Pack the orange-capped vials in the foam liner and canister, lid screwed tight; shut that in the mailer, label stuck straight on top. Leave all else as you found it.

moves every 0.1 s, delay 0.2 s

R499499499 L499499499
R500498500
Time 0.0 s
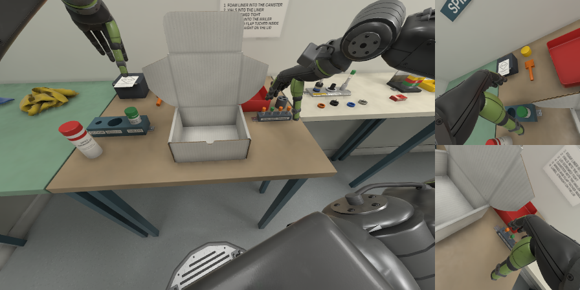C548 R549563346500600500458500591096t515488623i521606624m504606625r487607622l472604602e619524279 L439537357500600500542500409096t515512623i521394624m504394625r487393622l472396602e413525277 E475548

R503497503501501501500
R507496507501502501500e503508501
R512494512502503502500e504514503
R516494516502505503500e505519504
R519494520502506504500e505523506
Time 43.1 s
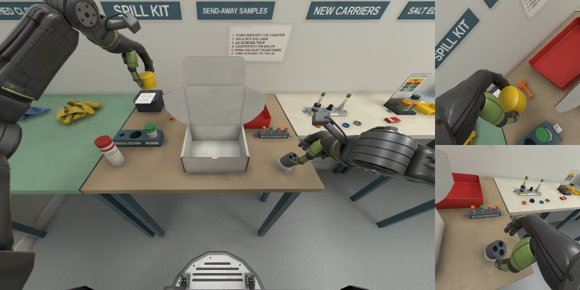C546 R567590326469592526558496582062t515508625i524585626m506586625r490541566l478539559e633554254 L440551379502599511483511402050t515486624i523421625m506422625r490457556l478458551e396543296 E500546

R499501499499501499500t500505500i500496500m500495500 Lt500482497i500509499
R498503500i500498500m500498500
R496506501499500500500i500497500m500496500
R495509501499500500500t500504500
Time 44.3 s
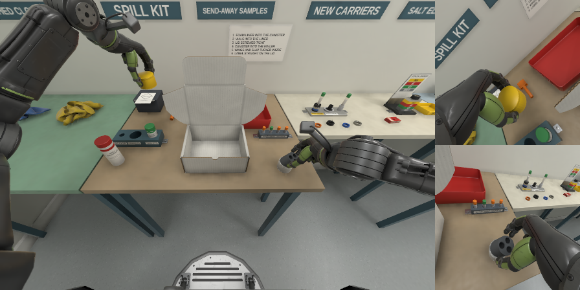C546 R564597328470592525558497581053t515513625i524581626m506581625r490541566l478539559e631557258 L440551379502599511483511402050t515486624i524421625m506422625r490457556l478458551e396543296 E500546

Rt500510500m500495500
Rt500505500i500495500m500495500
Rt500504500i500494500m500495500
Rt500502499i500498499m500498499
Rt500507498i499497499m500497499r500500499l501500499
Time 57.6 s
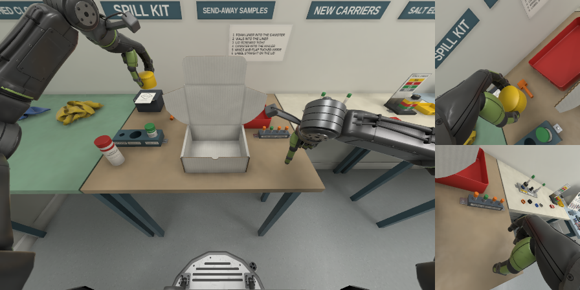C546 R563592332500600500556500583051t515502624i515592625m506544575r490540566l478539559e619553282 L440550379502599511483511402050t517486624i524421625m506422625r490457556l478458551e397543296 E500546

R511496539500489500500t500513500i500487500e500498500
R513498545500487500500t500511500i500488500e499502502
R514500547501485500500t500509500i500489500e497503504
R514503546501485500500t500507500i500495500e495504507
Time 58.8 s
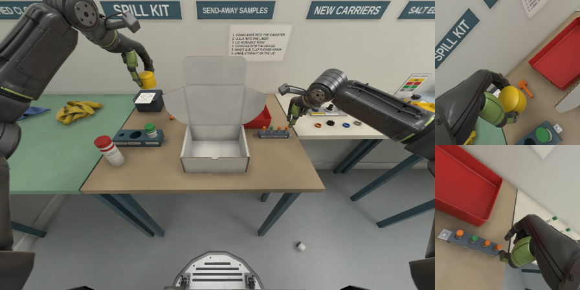C546 R575593372500600500517500598013t515527624i515566625m506543574r490540566l479539559e616553286 L440551378502599511483511402050t515486624i524421625m506422625r490457556l478458551e396543295 E500546

hold
hold
hold
hold
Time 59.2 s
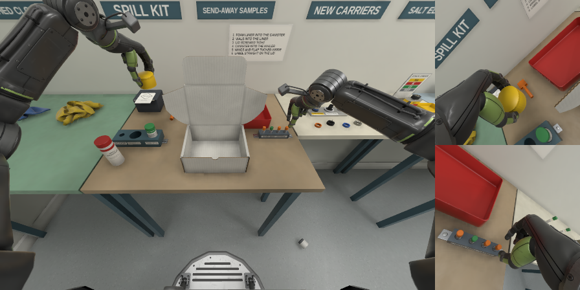C546 R575593372500600500518500598015t515525624i516568625m506543574r490540566l479539560e616553286 L440551379502599511483511402050t515486624i524421625m506422625r490457556l478458551e396543295 E500546

hold
hold
hold
hold
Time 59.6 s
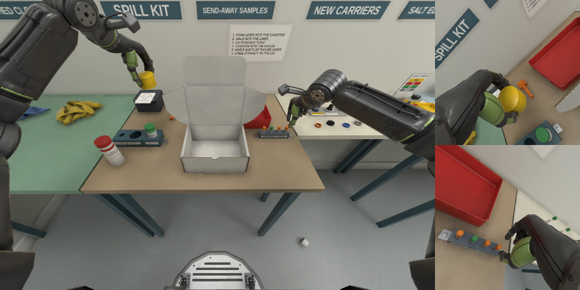C546 R575593372500600500518500598016t515525624i516568625m506543574r490540566l479539560e616553286 L440551379502599511483511402050t515486624i524421625m506422625r490457556l478458551e396543295 E500546

hold
hold
Lt502482497
hold
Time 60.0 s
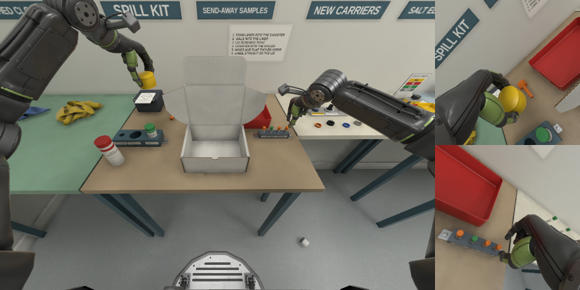C546 R575593372500600500518500598016t515525624i516568625m506543574r490540566l479539560e616553286 L440551379502599511483511402050t515486624i524421625m506422625r490457556l478458551e396543295 E500546

hold
hold
hold
hold
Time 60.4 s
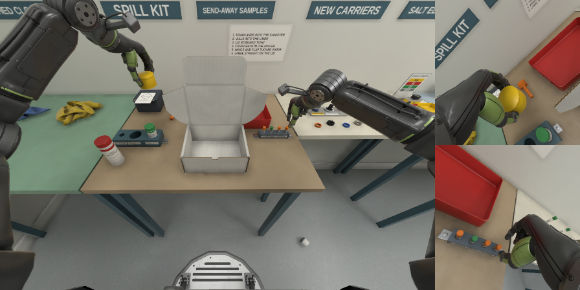C546 R575593372500600500518500598016t515525624i516568625m506543574r490540566l479539560e616553286 L440551379502599511483511402050t516486624i524421625m506422625r490457556l478458551e396543295 E500546

hold
E495501
E476505
E448511
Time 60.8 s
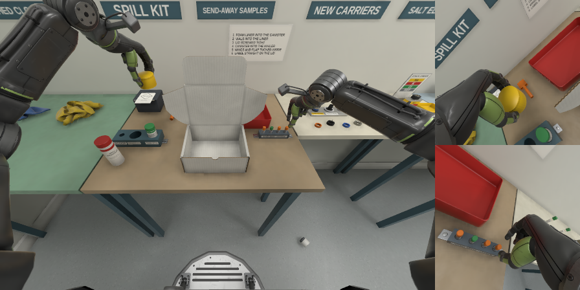C546 R575593372500600500518500598016t515525624i516568625m506543574r490540566l479539560e616553287 L440551378502599511483511402050t516486624i524421625m506422625r490457556l478458551e396543295 E500546

E415518
E386524
E364529
E351532
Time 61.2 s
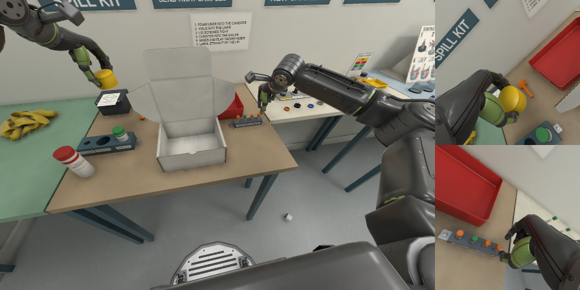C549 R537592387500600500493500600016t515525624i516568625m506543574r490540566l479539560e598552314 L405550360499599511508511401050t516486624i524421625m506422625r490457556l478458551e384542268 E486549

E350532
E359530
E378526
E406520
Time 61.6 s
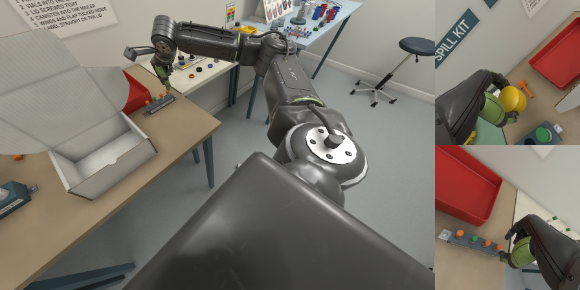C557 R437589379500600500435500576016t515525624i516568625m506543574r490540566l479539560e529550357 L347547279493599508565511425050t516486624i524421625m506422625r490457556l478458551e384540193 E449557

E440513
hold
hold
hold
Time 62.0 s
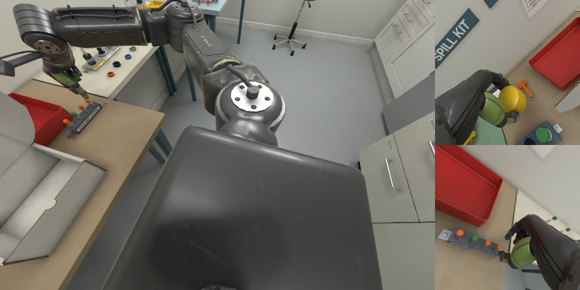C562 R385588345500600500411500545016t515525624i516568625m506543574r490540566l479539560e479548360 L341546217490599505589511456050t516486624i524421625m506422625r490457556l478458551e409538152 E426562

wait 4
Rt500498501i500503501m500500502 Lt500482497m501508498
Rt500489502i500512502m499502514
Rt500480502i504523502m498518537
Rt500470499i505526500m499548546
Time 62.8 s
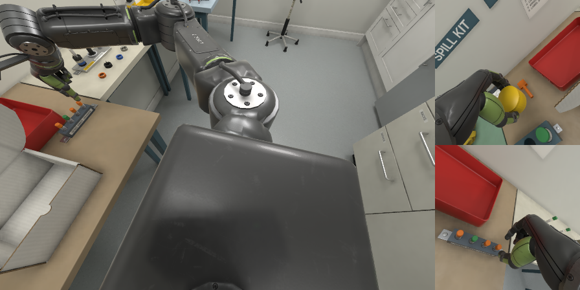C562 R383588342500600500409500543016t515525624i516568625m506543574r490540566l479539560e476548359 L342546214490599504590511458050t516486624i524421625m506422625r490457556l478458551e411538150 E425562

Rt500476498i505522498m499557533
Ri505514497m502544512
Rt500492498i503508498m502518500
Ri502504499m501507499
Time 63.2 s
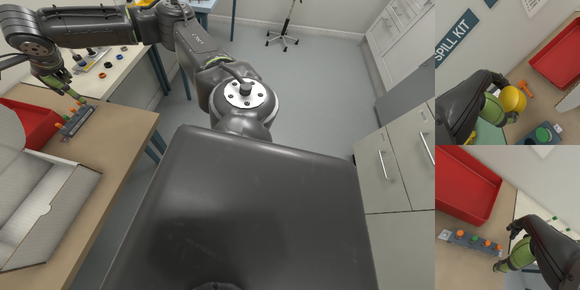C562 R383588342500600500409500542081t515496625i520598626m504586625r490540566l479539560e476548359 L342546214490599504590511458050t515486624i524421625m507422625r490457556l478458551e411538150 E425562

hold
R502496500t500511501i500488501m500489500 L503499498
R502491500t500511501i500488501 L508499494
R505485503500501500500t500514500i500488500m500488500 L516500488t502482497i498509499
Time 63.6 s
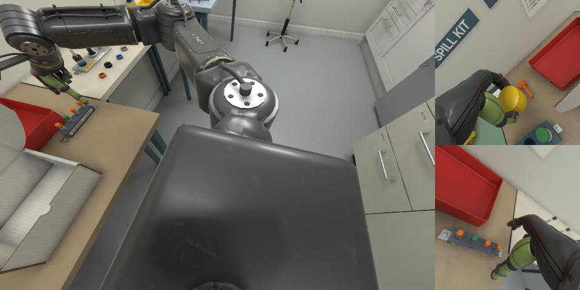C562 R383588342500600500409500542096t515488623i524606624m506606625r490540566l479539560e476548359 L342546214490599504590511458050t515486624i524421625m507422625r490457556l478458551e411538150 E425562

R511482508500503499500t500502500i500501500m500499500 L525502482
R519483516500505497500t500506500i500497500m500496500r500500499l500500499 L533503476
R528487524500507496500t500503500i500499500m500499500l501500500 L539503471
R534491530500509495500t500508500i500496500m500497500l500500499 L543504468
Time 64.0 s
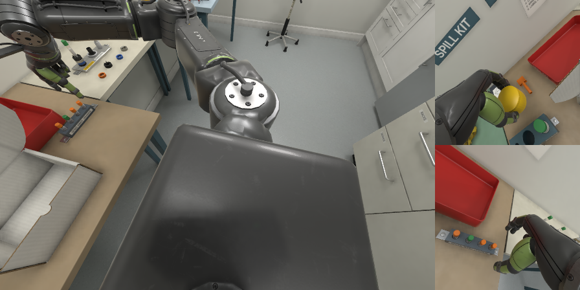C562 R385583344501600500410501544076t515502624i523593625m506593625r490540566l479539560e478546360 L348546209490599504590511458050t515486624i523421625m507422625r490457556l478458551e414540143 E425562

R539496534500510494500t500502500i500497500m500496500l500500501 L544504468
R540499535501510494500t500502500i500499500m500498500 L544504468
R540501536501511494500t500507500i500497500m500496500r500501499l500500499 L544505468
R540504536500511494500t500499500m500499500r500500501l501500500 L541504469
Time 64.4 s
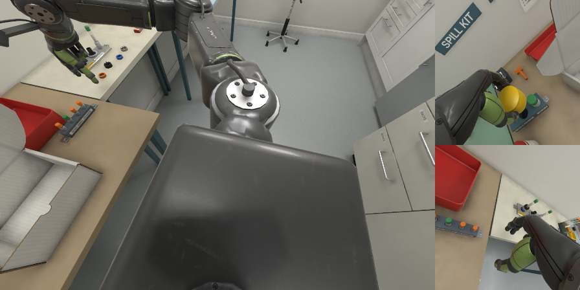C562 R399579357508600500417507556068t515508624i523590626m506590625r490540566l479539559e488545364 L366549196489599504590512459050t516486624i523421625m507422625r490457556l478458551e426544127 E425562

R539507536500511494500r500500501e528498504 L536503473
R538511536500511494500l500500501 L529502478
R537514537500511494500 L520501485
R537516537501511493500 L511501492
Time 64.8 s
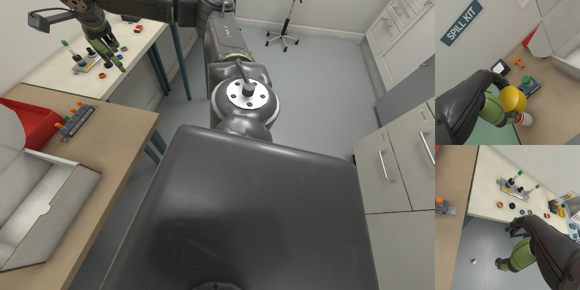C562 R417581373517599498429514569064t515508624i523587626m506587625r490540566l479539559e500545367 L383551182489599504590511459050t516486624i523421625m507422625r490457556l478458551e443545113 E425562

R536517537501511493500 L504500497
R536518536501511493500
R536517536501511494500
R537518535500511494500
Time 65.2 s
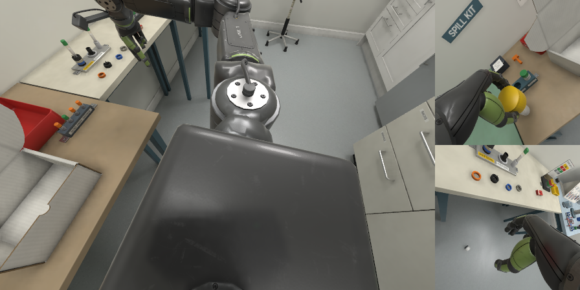C562 R433588389526597495443520580066t515507624i523587626m506587625r490540566l478539560e510546368 L389551178490599504590511458050t516486624i523421625m507422625r490457556l478458551e450545110 E425562

R537519533500511494500
R537521528501511494500
R537525520501511494500 L500500499
R538529513501511494500
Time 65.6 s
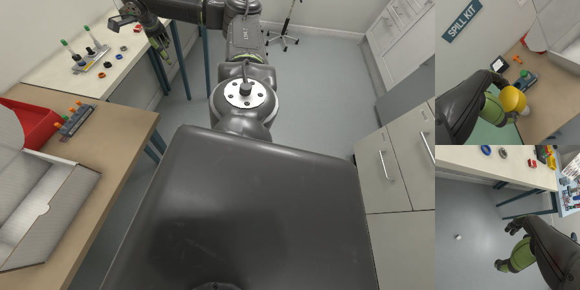C562 R450596404533594489460524588066t515507624i523587626m506587625r490540566l478539560e517548367 L389551178490599504590511458050t516486624i523421625m507422625r490457556l478458551e450545110 E425562

R538533506501511494500
R538536501501511494500
R538536499501510494500
R538537499501510494500
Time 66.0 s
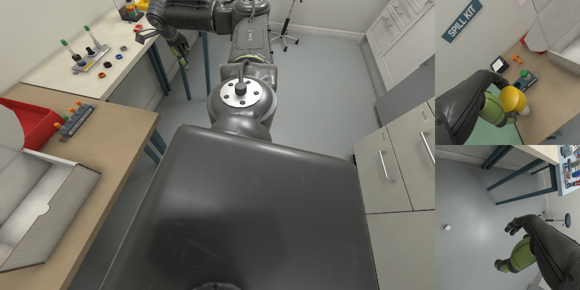C562 R467610411540590484478527594066t515507624i523587626m506587625r490540566l478539560e523549366 L389551178490599504590511458050t516486624i523421625m507422625r490457556l478458551e450545110 E425562

R538537498500511494500
R538537498500511494500
R538537498501510495500
R536537495501510495500
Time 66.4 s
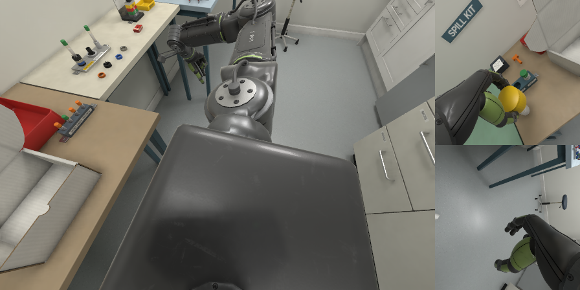C562 R484626410545587477496527596066t515507624i523587626m506587625r490540566l478539560e527549366 L389551178490599504590511458050t516486624i523421625m507422625r490457556l478458551e450545110 E425562

R533537490500510495500
R529537484500509495500
R526537477501508495500
R524537472501507496500
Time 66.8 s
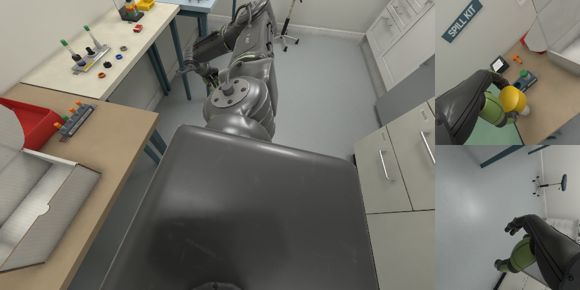C562 R500643407547583470513527595066t515507624i523587626m506587625r490540566l478539560e527551366 L389551178490599504590511458050t516486624i523421625m507422625r490457556l478458551e450545110 E425562

R522537469500507497500e488509502
R521537469500507496500
R520537469501507496500
R522537468500507496500
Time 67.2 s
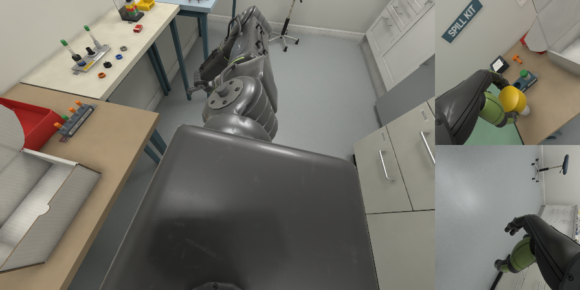C562 R510659397549580466525525594066t515507624i523587626m506587625r490540566l478539560e523555366 L389551178490599504590511458050t516486624i523421625m507422625r490457556l478458551e450545110 E425562

R521537468500507497500
R520537467500506497500
R518535465500505497500
R515533463500504497500e483527492
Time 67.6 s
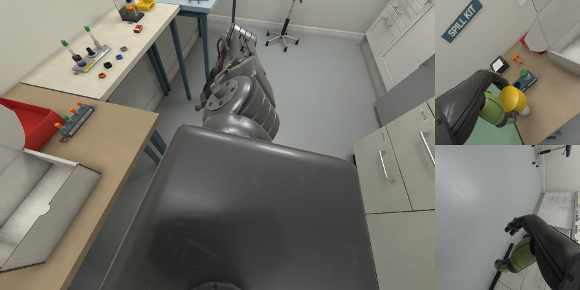C562 R520676383549577460537523590066t515507624i523587626m506587625r490540566l478539560e515564366 L389552178490599504590511458050t516486624i523421625m507422625r490457556l478458551e450545110 E425562

R511531460501503498500e483527490 Li500509499m499509498
R507529457e487527489
R507528454500501500500e489528487
R505528453e489530484
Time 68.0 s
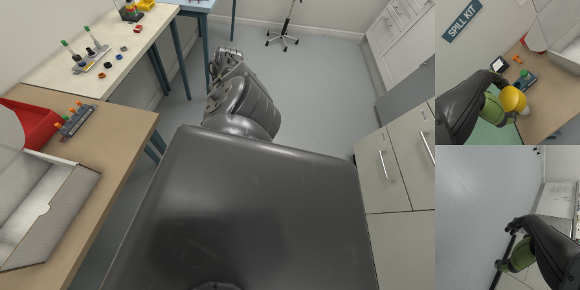C562 R528693365550575457545521587066t515507624i523587626m506587625r490540566l478539560e508577362 L389552178490599504590511458050t516486624i523421625m506422625r490457556l478458551e450545110 E425562

R504527453e489530482
R503525456e490529481
R504522461e492526481
R503518470
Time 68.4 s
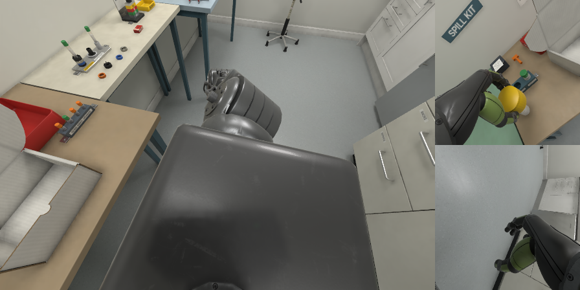C562 R531706344549575456546521587066t515507624i523587626m506587625r490540566l478539560e503590355 L389552178490599504590511458050t516486624i524421625m506422625r490457556l478458551e450545110 E425562

R502512479
R500506488
R500502495
hold
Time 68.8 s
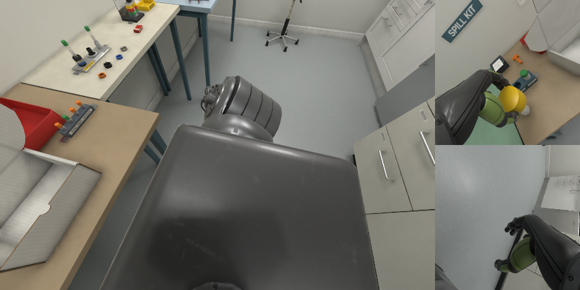C562 R532713331549575456546520587066t515507624i523587626m506587625r490540566l478539560e500599348 L389552178490599504590511458050t516486624i524421625m506422625r490457556l478458551e450545110 E425562

hold
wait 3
R499500501 L499500500
hold
L499500500
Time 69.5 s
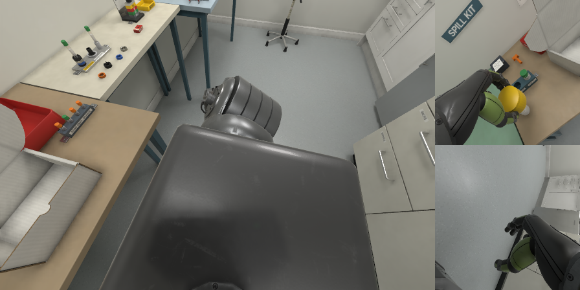C562 R532715329549575456546520587066t515507624i523587626m506587625r490540566l478539560e500600347 L389552178490599504590511458050t516486624i524421625m506422625r490457556l478458551e450545110 E425562

hold
hold
B500498502
B498493509
R500500501 Lt500482497 B496486520
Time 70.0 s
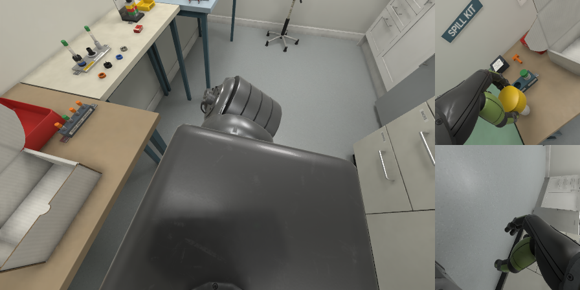C562 R532715329549575456546520587066t515507624i523587626m506587625r490540566l478539560e500600347 L388552178490599504590511458050t516486624i524421625m506422625r490457556l478458551e450545110 E425562

B494477531
B493469540
B491462549
B490456558
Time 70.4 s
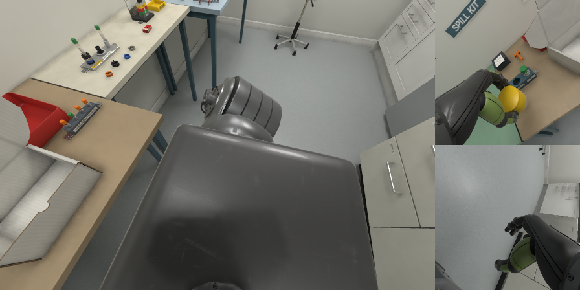C562 R533714330549575456546520587066t515507624i523587626m506587625r490540566l478539560e501600348 L389552178490599505590511458050t515486624i524421625m506422625r490457556l478458551e450545111 E425562

B490451565
B489447570
B488444574
B488442576
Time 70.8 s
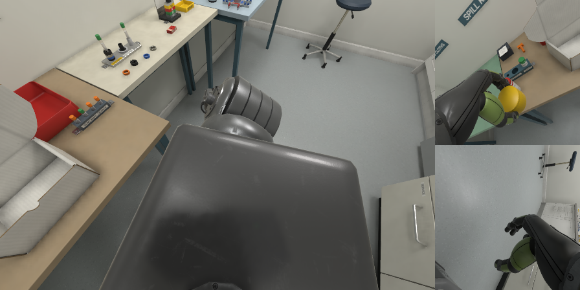C562 R532715330549575456546520587066t515507624i523587626m506587625r490540566l478539560e502600345 L389552178490599504590511458050t515486624i524421625m506422625r490457556l478458551e445545110 E425562

B489441577
B489441577
B489443575
B489447571
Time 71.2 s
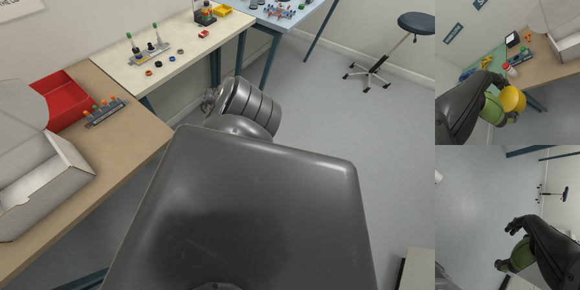C562 R532715330549575456546520587066t515507624i523587626m506587625r490540566l478539560e501600345 L388552178490599504590511458050t515486624i524421625m506422625r490457556l478458551e444545109 E425562

B490451565
B490456558
B491462551
Lt502482497i499509499 B493469542
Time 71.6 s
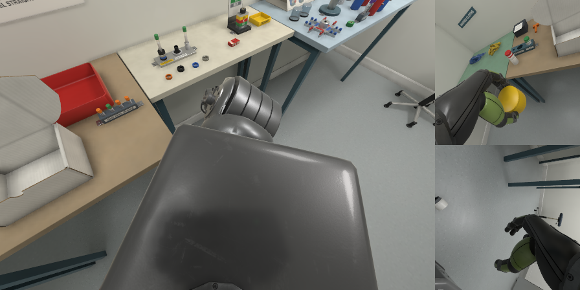C562 R532715329549575456546521587066t515507624i523587626m506587625r490540566l478539560e501600345 L388552178490599504590511458050t515486624i524421625m506422625r490457556l478458551e445545109 E425562

B494476532
B496484521
B498492511
hold
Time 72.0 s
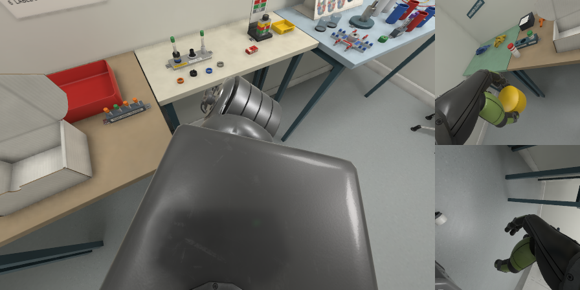C562 R532715329549575456546521586066t515507624i523587626m506587625r490540566l478539560e500600347 L388551178490599504590511458050t515486624i524421625m506422625r490457556l478458551e449545109 E425562

hold
hold
hold
hold
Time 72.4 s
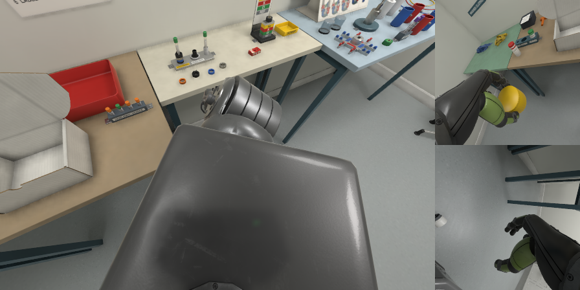C562 R532715330549575456546520587066t515507624i523587626m506587625r490540566l478539560e500600348 L389552178490599504590511458050t516486624i524421625m506422625r490457556l478458551e450545110 E425562

hold
R500502500 L500502500
R500506500e500506500 L499506500e500506500
R500510500e500511501 L499510500e499512501
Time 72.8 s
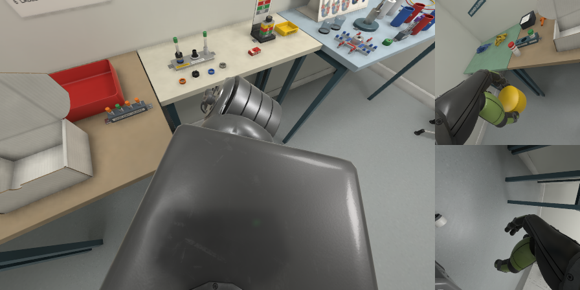C562 R532715329549575456546520587066t515507624i523587626m506587625r490540566l478539560e500600347 L389552178490599504590511458050t516486624i524421625m506422625r490457556l478458551e450545110 E425562

R500513500e500514502 L500514500e499516501
R500517501e500517501 L500517501e499518500
R500521500e500521499 L500520501e500520500
R500524500e500523497 L500524500e502521499
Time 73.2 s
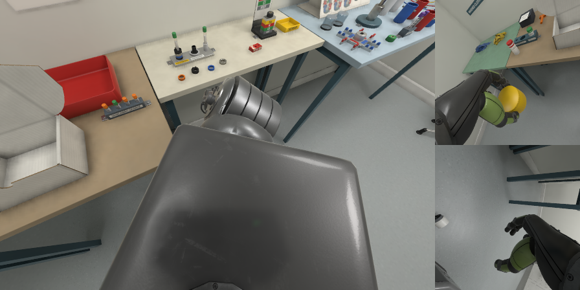C562 R532715329549575456546520587066t515507624i523587626m506587625r490540566l478539560e500599347 L389552178490599504590511458050t516486624i524421625m506422625r490457556l478458551e450544110 E425562

R499524500e500523497 L499524500e503521499
R500522500e500522498 L499522500e502520499
R500519500e500519501 L499518500e500520500
R500519500e500520501 L500520501e499521500
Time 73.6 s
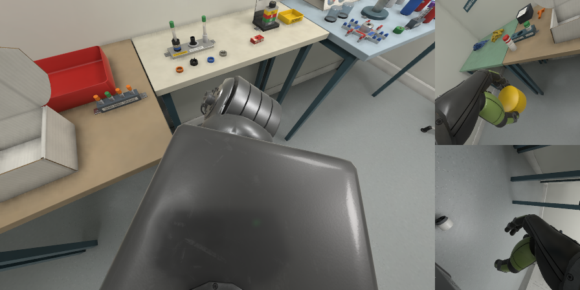C562 R532716329549575456546521586066t515507624i523587626m506587625r490540566l478539560e500601346 L388553178490599504590511458050t516486624i524421625m506422625r490457556l478458551e451545109 E425562

R500520500e500521500 L500521501e500521500
R500521500e500521499 L499521500e500520500
R499520500e500520500 L499519500e500520500
R499520500e500520500 L500519500e500520500
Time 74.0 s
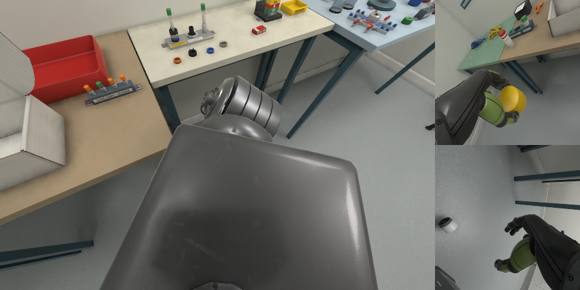C562 R532716329549575456546520587066t515507624i523587626m506587625r490540566l478539560e500600346 L389554178490599504590511458050t516486624i524421625m506422625r490457556l478458551e451544109 E425562

R500519500e500519501 L500519500e499520500
R500520500e500520500 L499520501e500521500
R500519501e500520500 L499520501e499520500
R500519500e500519500 L499519501e500520500
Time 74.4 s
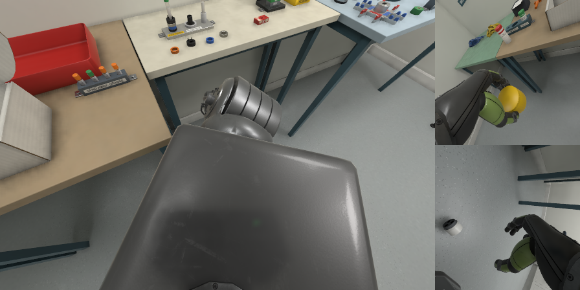C562 R532717329549575456546521587066t515507624i523587626m506587625r490540566l478539560e500601346 L389553178490599504590511458050t516486624i524421625m506422625r490457556l478458551e451544109 E425562

R500518500e500519501 L499518500e500519500
R500520500e500520500 L499519500e500520500
R500519500e500520501 L500519500e500521500
R500519500e500520501 L500520501e500521500
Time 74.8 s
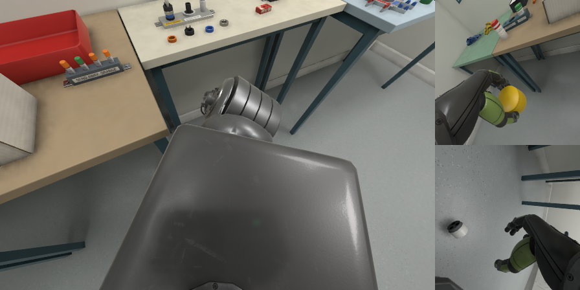C562 R532716329549575456546521587066t515507624i523587626m506587625r490540566l478539560e500600346 L388553178490599504590511458050t516486624i524421625m506422625r490457556l478458551e451544109 E425562

R499520501e500520500 L499521501e500521500
R499520501e500521499 L499521501e500520500
R500520500e500520499 L499520500e500520500
R500519499e500520500 L499518500e500519500
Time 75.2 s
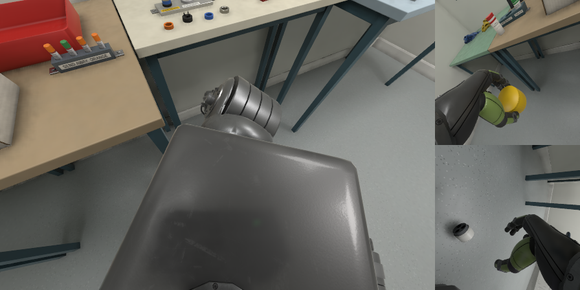C562 R532716330549575456546520587066t515507624i523587626m506587625r490540566l478539560e500600346 L388554178490599504590511458050t516486624i524421625m506422625r490457556l478458551e451544109 E425562

R500519499e500520501 L499519500e500520500
R500519500e500520501 L500519500e499521500
R500519501e500520501 L500520500e499521500
R500520501e500521500 L499521501e500520500
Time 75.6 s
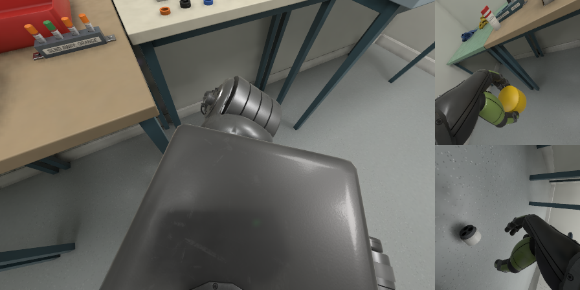C562 R532716329549575456546521587066t515507624i523587626m506587625r490540566l478539560e500600346 L388553178490599504590511458050t516486624i524421625m506422625r490457556l478458551e451544109 E425562

R500520500e500520500 L499520501e500520500
R500517500e500518502 L499516500e498520501
R500513500e500514505 L499513500e496519502
R500508500e500510503 L499509501e497513501
